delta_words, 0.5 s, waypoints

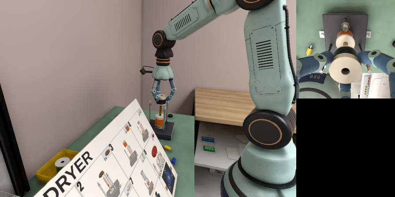R 68 265 739, 1 100 0, 70 0 72, 42, tips 0 -29 146, 25 14 146, -25 14 146. Base. Camera 448, 1 35 94, 100 -3 0

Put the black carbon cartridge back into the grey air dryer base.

R down 13 tipaway 0 close 15t500506498i492496498m509495497 B500500500
